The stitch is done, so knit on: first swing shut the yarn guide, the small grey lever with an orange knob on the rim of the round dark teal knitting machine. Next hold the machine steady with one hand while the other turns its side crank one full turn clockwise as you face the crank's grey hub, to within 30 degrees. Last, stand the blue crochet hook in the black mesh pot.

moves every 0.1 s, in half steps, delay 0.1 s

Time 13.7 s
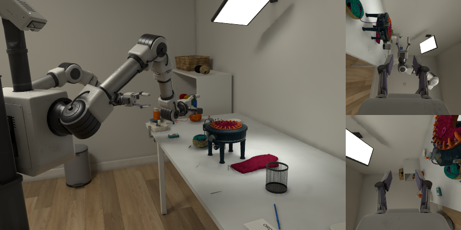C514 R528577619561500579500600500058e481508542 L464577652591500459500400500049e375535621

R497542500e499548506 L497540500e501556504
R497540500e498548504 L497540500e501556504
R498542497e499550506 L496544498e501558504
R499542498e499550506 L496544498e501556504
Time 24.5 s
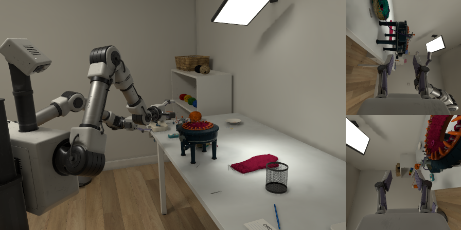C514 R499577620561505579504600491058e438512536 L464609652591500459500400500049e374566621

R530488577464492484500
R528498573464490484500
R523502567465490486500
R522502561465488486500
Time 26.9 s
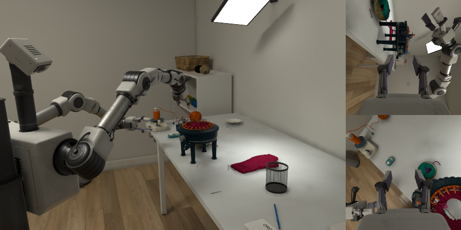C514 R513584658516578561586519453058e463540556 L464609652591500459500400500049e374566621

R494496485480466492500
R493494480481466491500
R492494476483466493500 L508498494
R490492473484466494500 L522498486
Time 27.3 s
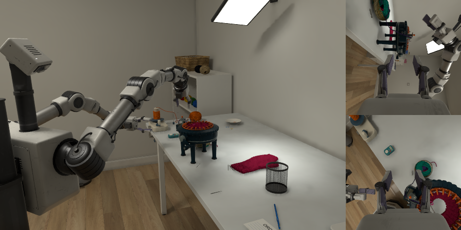C514 R512583655507585553596509472058e466545559 L465609652591500459500400500049e375566620

R489488471484464494500 L544500476
R489486468485464493500 L562500470
R490484465485464493500e520568520 L576500465
R488484459487464495500e519562516 L581500462
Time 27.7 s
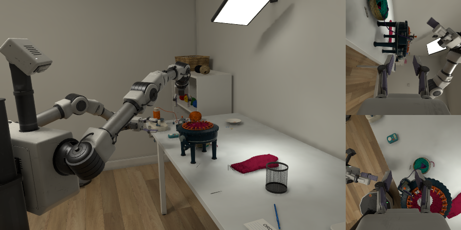C514 R511580649499590544600503496058e470553561 L477609647591500459500400500049e381571617

R486498461487466495500e512534506 L578500461
R488512467489470495500 L570500464
R489528474493480497500 L556498472
R491536484 L540498481
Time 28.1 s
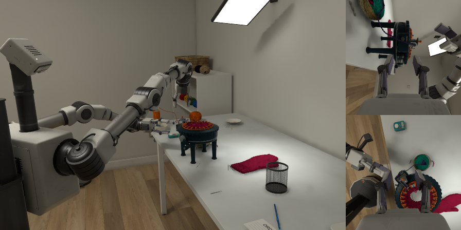C514 R510582644494593537599500517058e471553560 L492610640591500459500400500049e387581612

R490530490 L521496488
R494516495499500498500 L507496493
hold
hold
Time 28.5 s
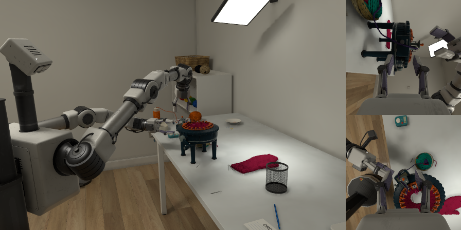C514 R509586643494593536598500518058e469547558 L495610639591500459500400500049e389584611

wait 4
L495498496
hold
hold
R495498496500500500460 L498498497
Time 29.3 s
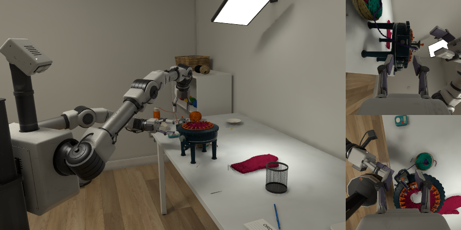C514 R509586643494593536598500517058e469547558 L495610639591500459500400500049e389584611

R495498496500500500460 L510498493
R495502496500500500460 L522498489
R493512497502500499460 L528498485
R492524499503500500480 L521498485e504614495
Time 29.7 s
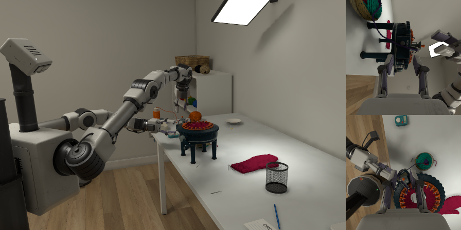C514 R509587643493593536598500517020e469547558 L498610638591500459500400500049e389588611

R493528497e501502502 L509496489e500590493
R495524496 L496498495500498497500
R495516496
hold
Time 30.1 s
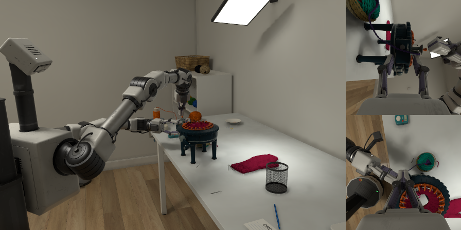C514 R508592643493593537598500517000e469544556 L502610637591500459500400500049e390604610

R496498498
hold
hold
hold
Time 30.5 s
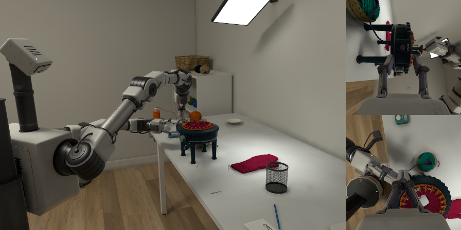C514 R508593643493593537598500517000e469545556 L502610637591500460500400500049e390604610

L493496493
L491496491
L491496491
hold
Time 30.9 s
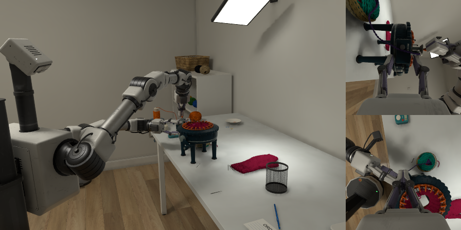C514 R508593643493593537598500517000e469545556 L502610636591500459500400500049e390608609

hold
hold
L494498495500502500471
hold
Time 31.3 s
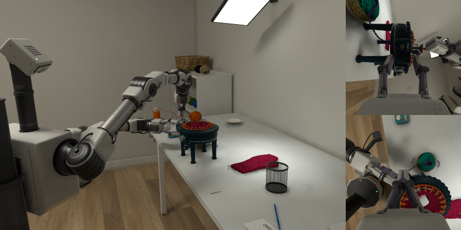C514 R508593643493593537598500517000e469545556 L502610636591500459500400500046e390607609

hold
hold
hold
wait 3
R496498495
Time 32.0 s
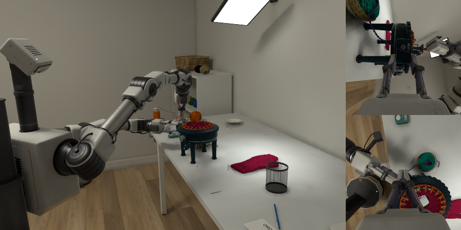C514 R508593643493593537598500517000e469544556 L502610636591500459500400500033e390604610

R499498491 Le497506500
R498498487
R493498483
R490496483
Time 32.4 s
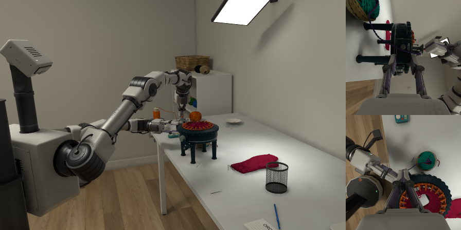C514 R509593642493592538598500517000e468543555 L502610636591500459500400500033e390604610

R492498479
R496500478
R502500476 L490498497
R507502475 Le496512501
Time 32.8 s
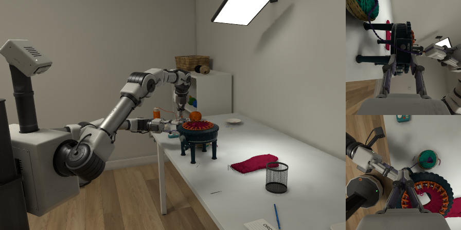C514 R507592639493592538598500518000e468539552 L502610636591500459500400499033e390603609

R511502477
R510500483
R508500487
R507500490
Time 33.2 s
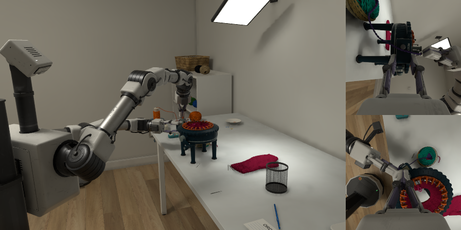C514 R510592636493592538598500517000e469538550 L502610636591500459500400500033e390604610

hold
R502500496
R498496501
R496488505
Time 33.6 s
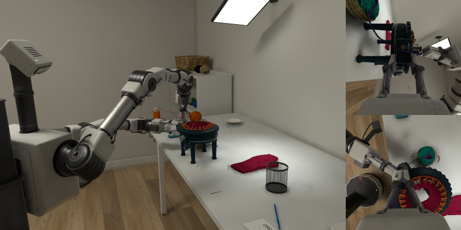C514 R510592636493592538598500517000e469538550 L502610636591500459500400500033e390604610

R494476505e502510516
R494474502 Le499504498
L493494493
hold
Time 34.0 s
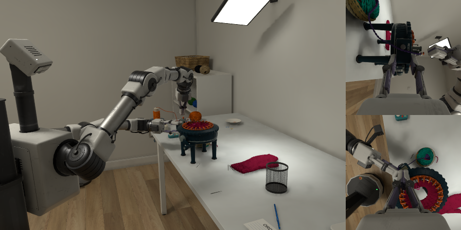C514 R510589637493593537598500517000e469539551 L502610636591500459500400500033e390605610

hold
hold
R496498498
L492496496
R498492497499502498540
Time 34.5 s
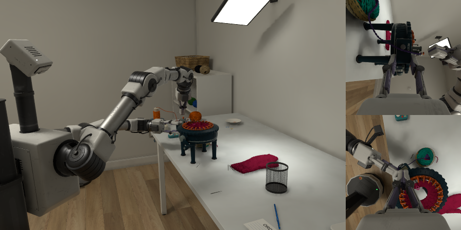C514 R510589637493593537598500517000e469539551 L502610636591500459500400500033e390604610

R500480493498506497540
R504474485496512495540
R511480475494522492531
R516490464493530490500
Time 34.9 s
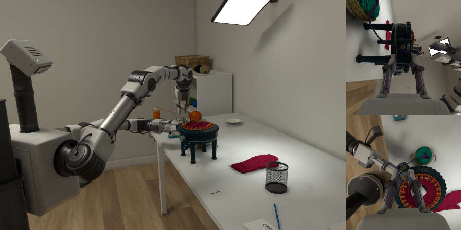C514 R511586635497593536599498512043e468536549 L502610636591500459500400500033e390604610

R517494458493534487500
R517494456493536487500
R516492454494536485500
R513492449494536485500
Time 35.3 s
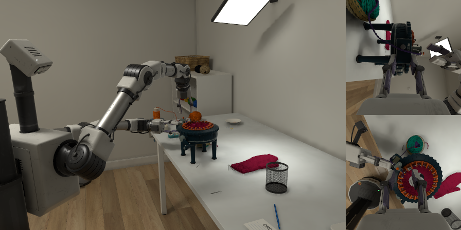C514 R515585627512594531599491488042e464528544 L502610636591500459500400500033e390604610

R510492446496534484500
R508492440498534484500
R505494435500534483500
R499498430502534482500
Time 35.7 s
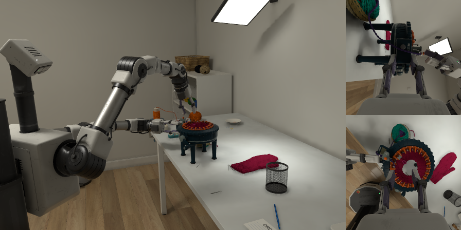C514 R518584618527593525593481468042e460522538 L502610636591500459500400500033e390604610

R492502424506534481500
R482508417509532481500
R471514408510530483500
R458524407511524487500
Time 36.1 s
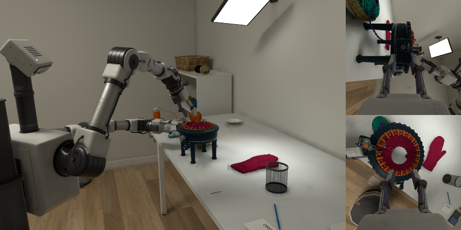C514 R517585601546587520578472445042e452511524 L502610636591500459500400500033e390604610

R449534411511518492500
R450548423511514495500 L492496496
R456566438509510499500 Le496508498
R472580461506506501500e518502512
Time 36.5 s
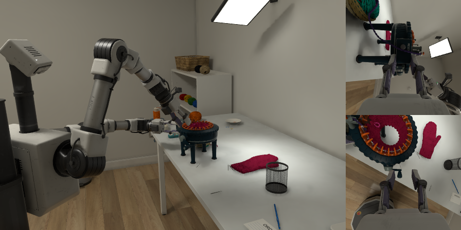C514 R507593585554582522569472434042e446506514 L502610636591500459500400500033e390604610

R490588483e537518535
R503578498e545520546
R506560501e540518542 Le499504498
R502536499e527516527 Le499512498
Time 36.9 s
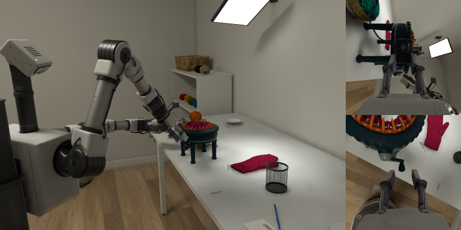C514 R506608581553582522569474432042e451508519 L502610636591500459500400500033e390603610

Re513508515 Le499512498
R496500498 Le499510498
Re506502508
Re507500507
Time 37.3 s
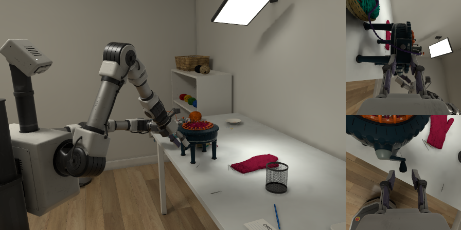C514 R506613581553582522569474432042e453510521 L502610636591500459500400500033e390604610

Re507500507
Re510498510
Re510498510
Re510498510
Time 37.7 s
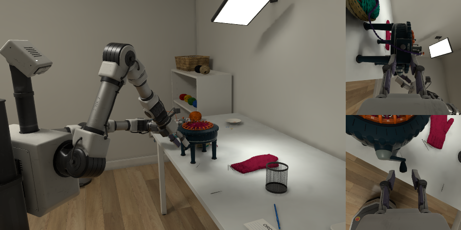C514 R506613582553582522569474432042e453511521 L502610636591500459500400500033e390604610

Re509498509
Re509498509
Re509498509 Le499510498
Re509498509
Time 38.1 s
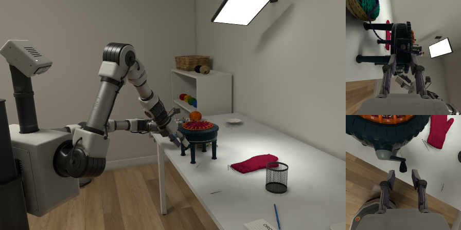C514 R506613581553582522569474432042e453511521 L502610636591500459500400500033e390604610

Re510498510
R498496501e510498510
Re510498510
Re510498510
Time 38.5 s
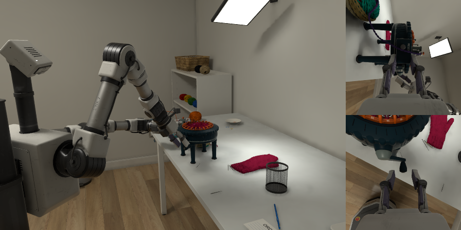C514 R507613582553582522569474432042e453511521 L502610636591500459500400500033e390604610

Re509498509
Re509498509
Le498524497
Le498522497
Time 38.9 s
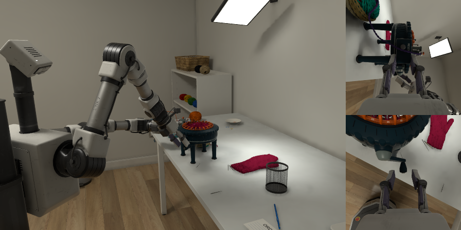C514 R507613582553582522569474432042e453511521 L502610636591500459500400500033e390604610

Le500492500
hold
hold
hold
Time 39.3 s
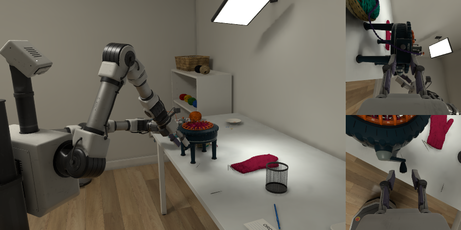C514 R507613582553582522569474432042e453511521 L502610636591500459500400500033e390604610

hold
R503510500
R511522502501500502500
R515530504
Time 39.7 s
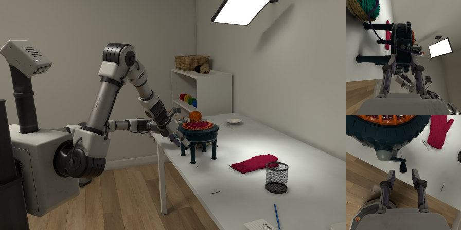C514 R507614582553582522569474432042e455512522 L502610636591500459500400500033e390604610

R516528506
R513524505
R511518505
R504510502
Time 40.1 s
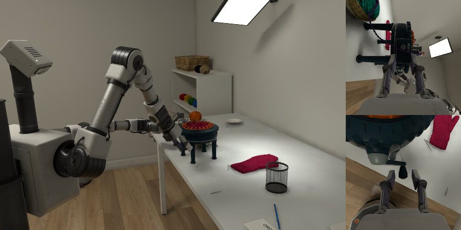C514 R511620583552582522569475432042e461515524 L502610636591500459500400500033e390604610

hold
hold
hold
R499496498502500499474
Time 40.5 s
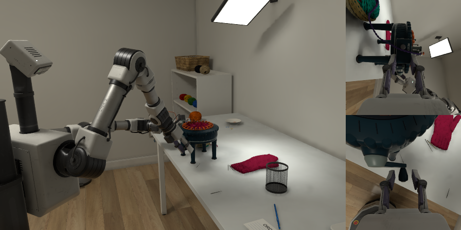C514 R511621584552582522569475432042e461516525 L502610636591500459500400500033e390603610

hold
hold
hold
hold
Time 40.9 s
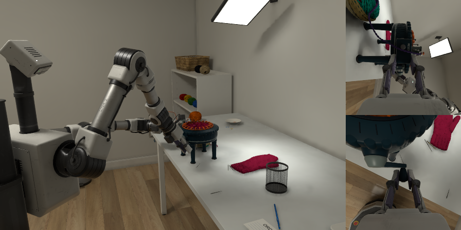C514 R512621583553582523569475432020e461516525 L502610636591500459500400500033e390603610

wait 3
R496502501
R492508503
R487516507
R484524512
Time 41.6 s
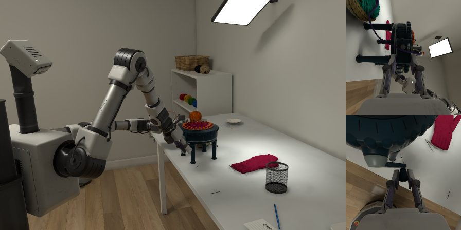C514 R511623584553582523569475432020e461516526 L502610636591500459500400500033e390603610

R477526516497500500506 L494496495
R472526523
R468520528
R466512532
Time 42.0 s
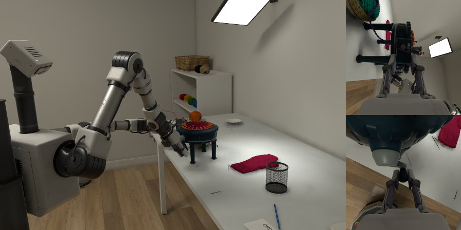C514 R507628588553582522568474431020e456519535 L501610636591500458500400500034e390603610

R465500533
R465492533
R466484532
R466476532
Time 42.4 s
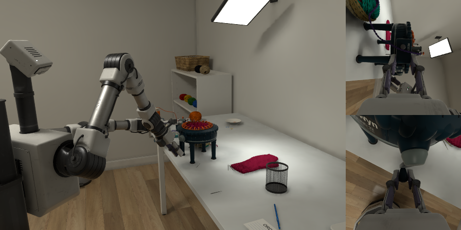C514 R500628594552582521568474432021e446520542 L501610636591500458500400500034e390603610

R467468529
R470460527
R476454522
R481448518
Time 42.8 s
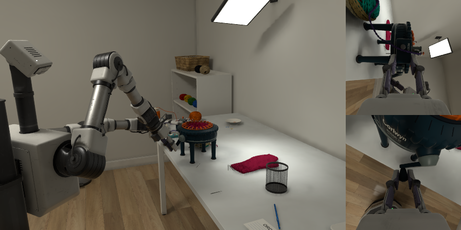C514 R495622600552583522569475432021e436518544 L501610636591500459501400501034e390602610

R485444513
R489442508 L492500496
R494440502
R499440496
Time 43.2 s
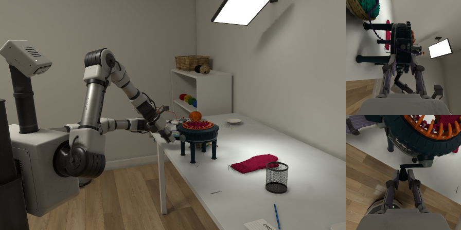C514 R493611602552582522569475432021e431515540 L502610636591500459501400501034e390602610

R506446491
R509448486
R513452481
R518456477
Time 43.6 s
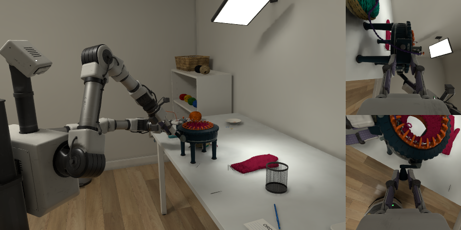C514 R495602600552583522569475432021e431511533 L502610636591500458500400500034e390602610

R523466474
R525472470
R528482467
R530492466
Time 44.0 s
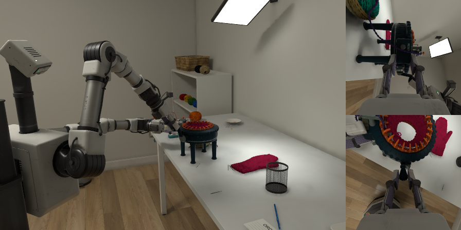C514 R500596595552582523569476432021e437508525 L502610636591500458500400500033e390603610

R532502465 Le497508500
R532512465
R533524467
R529534469
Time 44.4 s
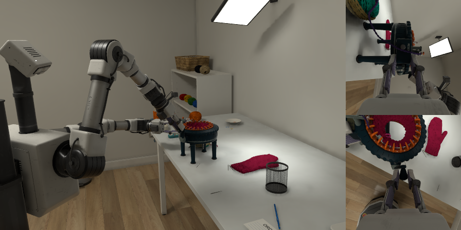C514 R506597588552582523569476432021e446508519 L501610635591500459499400500033e390604610

R527542473
R521546478
R516550481
R511554485
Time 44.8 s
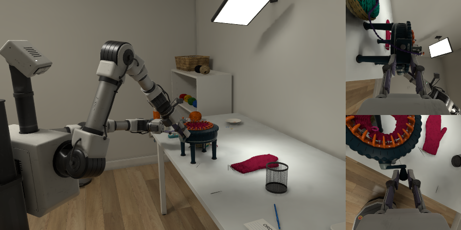C514 R511605584553582523569475432021e455510517 L501610636591500459500400500034e390604610

R507556490
R501556494
R496554498
R494548502
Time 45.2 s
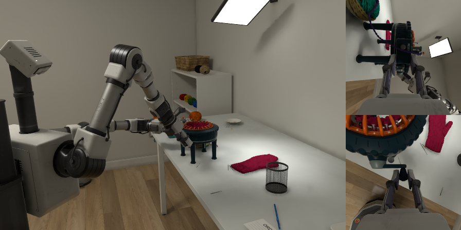C514 R512616583553582523569475432021e460514521 L502610636591500459500400500034e390603610

R492538503
R492528503
R496520501
hold
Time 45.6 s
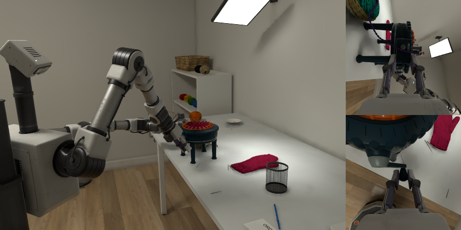C514 R511620584553582523569475432020e460516525 L501610636591500459500400500033e390603610

hold
hold
hold
R499496498500500500500
Le497508500
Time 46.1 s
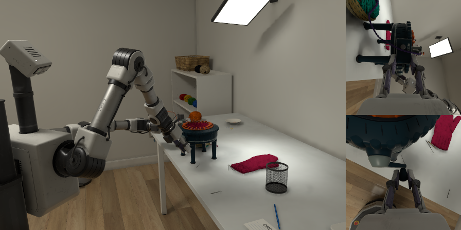C514 R511621584553582523569475432020e460516526 L502610636591500459500400500033e390603610

hold
hold
R496494498
hold
